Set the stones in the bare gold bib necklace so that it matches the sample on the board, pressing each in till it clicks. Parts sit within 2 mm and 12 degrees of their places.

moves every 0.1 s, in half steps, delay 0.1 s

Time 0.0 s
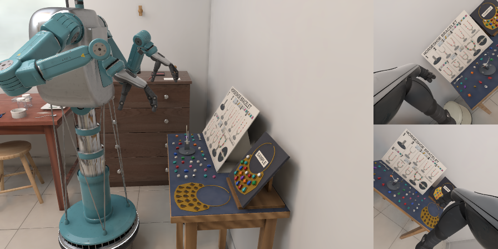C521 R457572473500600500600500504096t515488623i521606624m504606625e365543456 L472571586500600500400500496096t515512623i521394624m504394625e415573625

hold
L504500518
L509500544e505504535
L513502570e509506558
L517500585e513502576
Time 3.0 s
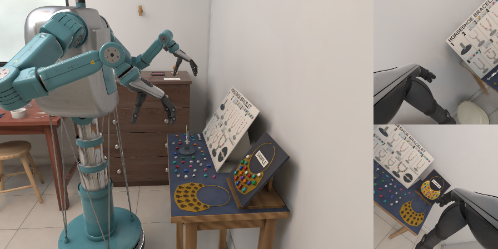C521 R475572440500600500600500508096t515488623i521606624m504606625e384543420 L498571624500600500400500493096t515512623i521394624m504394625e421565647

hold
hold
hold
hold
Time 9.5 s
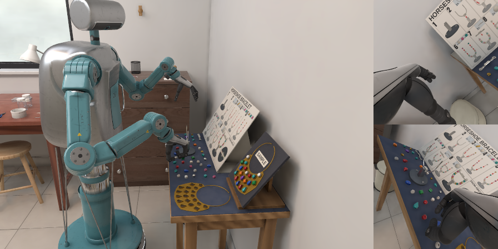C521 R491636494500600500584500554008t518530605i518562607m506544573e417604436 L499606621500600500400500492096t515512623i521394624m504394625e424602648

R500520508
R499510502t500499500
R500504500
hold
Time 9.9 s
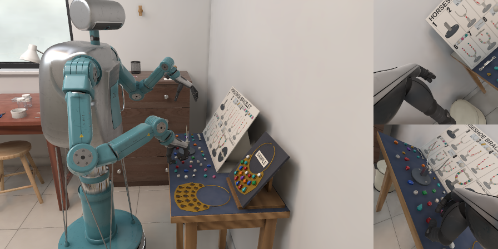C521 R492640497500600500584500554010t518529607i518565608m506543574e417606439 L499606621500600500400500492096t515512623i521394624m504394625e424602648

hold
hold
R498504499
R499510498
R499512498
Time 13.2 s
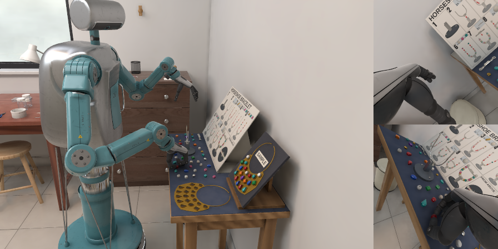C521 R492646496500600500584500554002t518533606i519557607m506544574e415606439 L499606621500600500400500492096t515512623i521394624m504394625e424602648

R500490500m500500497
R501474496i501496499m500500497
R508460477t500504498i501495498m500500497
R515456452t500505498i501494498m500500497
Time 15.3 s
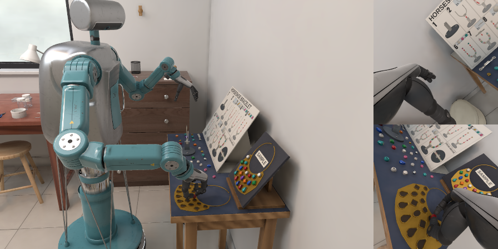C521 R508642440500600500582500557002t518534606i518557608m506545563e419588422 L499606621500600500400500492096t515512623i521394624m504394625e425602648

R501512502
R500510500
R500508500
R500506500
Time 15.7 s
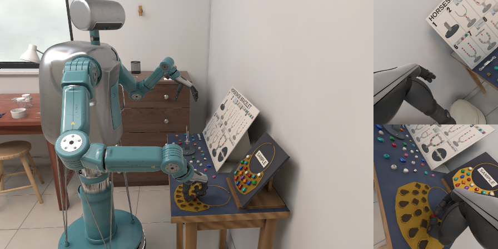C521 R509644441500600500582500557002t518534606i518557608m506545563e420589423 L499606621500600500400500492096t515512623i521394624m504394625e425602648

hold
hold
R500502500t500503499i500497499
R500500500t500501500i500499500
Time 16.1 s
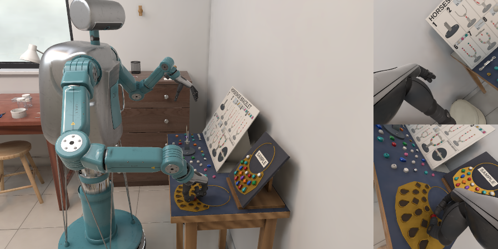C521 R509645441500600500582500557002t518534606i518557608m506545563e420589423 L499606621500600500400500492096t515512623i521394624m504394625e425602648

R500492500t500499500i500501500
R498486499t500498500i500502500
Rt500497500
R500496500t500499500i499503500m500499504
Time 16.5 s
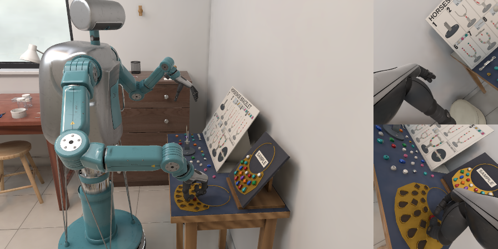C521 R509643441500600500582500557004t518532606i518558608m506545563e420589423 L499606621500600500400500492096t515512623i521394624m504394625e425602648

Rt500501500i500502500m500498507
Rm500499509
Rt500503500i501496500m500500508
Rt500505500i500494500
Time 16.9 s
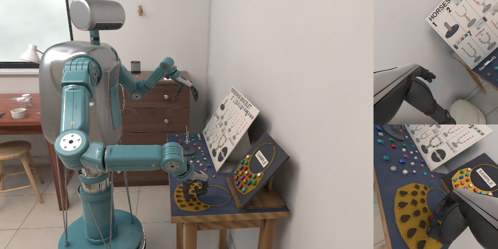C521 R509643441500600500582500557004t518533606i518560608m507543570e420589423 L499606621500600500400500492096t515512623i521394624m504394625e425602648

R501500498
Ri500494499
R499502498i501495499
R498508499t500502500
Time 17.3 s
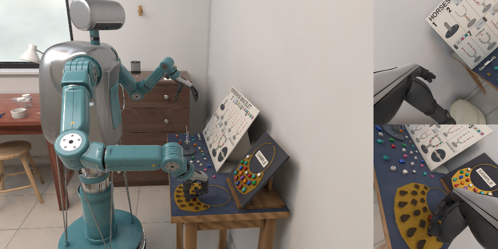C521 R509643440500600500582500557000t518538607i519553608m507543574e420588423 L499606621500600500400500492096t515512623i521394624m504394625e425602648

R498512499t500502500
R498514499t500504500
R496520499500500500500
R496526499t500504500
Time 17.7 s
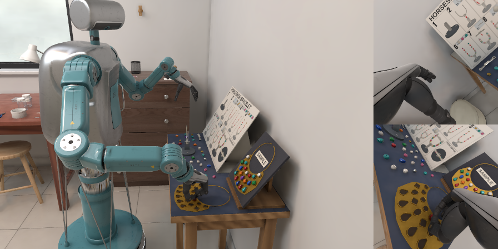C521 R509643440501600500582500557000t518538606i519552607m507543574e420589423 L499606622500600500400500492096t515512623i521394624m504394625e425602648

R494530498t500504500
hold
hold
R496528499
Re502486492
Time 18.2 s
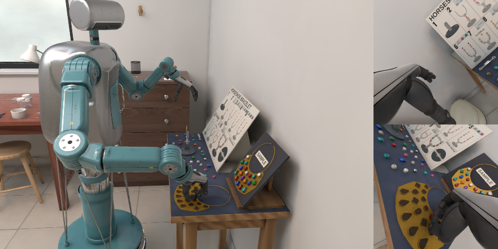C521 R508644440502600500582499557000t518539606i519552607m507543574e419589423 L499606622500600500400500492096t515512623i521394624m504394625e424602648

Re508464477
Rt500499500i499501501e511454474
Rt500501499i500499500m500500499e514456479
Rt500503498i500497499m500500497e515460483
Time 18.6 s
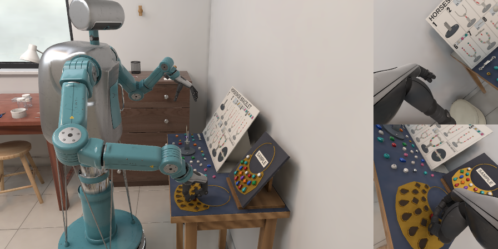C521 R508644440501600500582499557000t517539605i519552606m507543574e420582419 L499606622500600500400500492096t515512623i521394624m504394625e424602648

Rt501505499i501496500e516464488
Rm500500497e515468490
Rm500500497e514474493
Ri500497500m500500497e516476496
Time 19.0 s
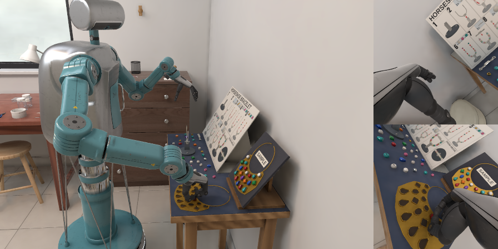C521 R509644440501600500582499557000t518538604i520551605m507544571e424572415 L499606622500600500400500492096t515512623i521394624m504394625e424602648

Re515478498
Rm500500497e515482498
Re515486500
Re510488501
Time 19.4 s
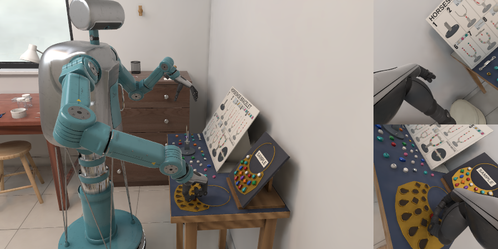C521 R509644440501600500582499557000t518538604i520552605m507544568e427566414 L499606622500600500400500492096t515512623i521394624m504394625e424602648

Rm500500497e514488502
Re514488502
Re514490502
Rm500501498e516490502
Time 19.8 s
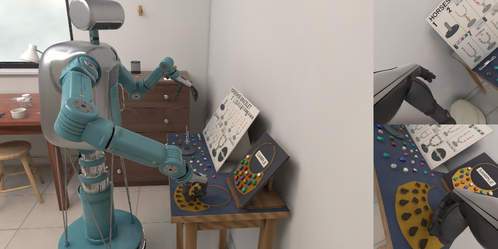C521 R509644440501600500582499557000t518538604i520552605m507544565e429562413 L499606622500600500400500492096t515512623i521394624m504394625e424601648

R496514499t500504500i500498501m500501500
R498500501t500499501i499504502m500500505
R499492502t500494503i498510502
R499488502t500492503i498511502m500498507
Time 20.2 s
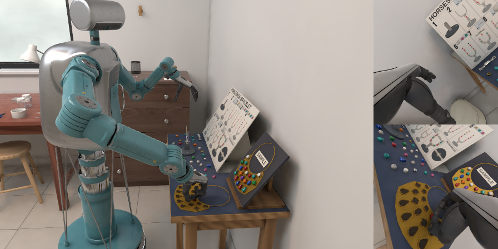C521 R509644440500600500582500557000t518539605i520552606m507544564e430559413 L499606621500600500400500492096t515512623i521394624m504394625e425602648

R498482508t500494501m500500503
R494480521500502500500t500497500m500500502
R489484543500508500500m499501504
R482492561500516500500
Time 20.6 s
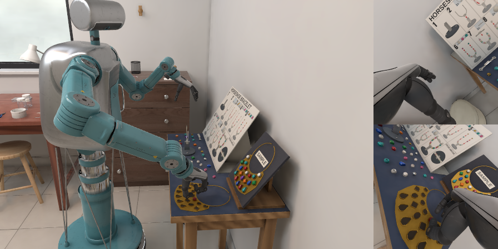C521 R508641443500600500582500557007t518531607i518562608m507543570e429557412 L499606621500600500400500492096t515512623i521394624m504394625e425602648

R476498574500522500500m500500502
R477498579502526501500m500500501
R478500577502530501500e503524505
R475502580500534500500
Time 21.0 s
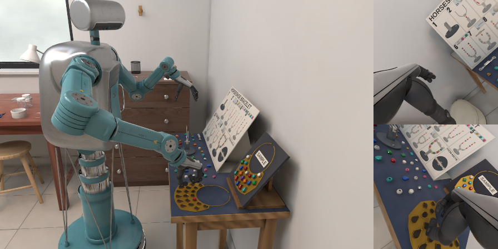C521 R504639457500600500590500544007t518531607i518563608m506543573e428557412 L499606621500600500400500492096t515512623i521394624m504394625e425602648

R467502595500544500500
R464500613500554500500
R461500618501560498500
R461498618499564498500
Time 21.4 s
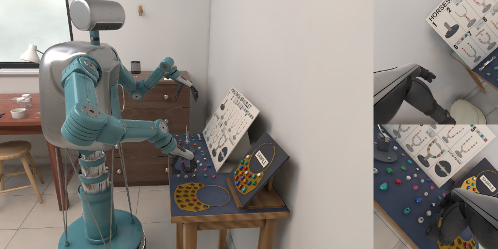C521 R497640478499600500599501515007t518531607i518563608m506543574e433568416 L499606621500600500400500492096t515512623i521394624m504394625e425602648

R461500618498566499500
R463500610500560500500e561604630
R472500582500544500500
R481500555498530501500
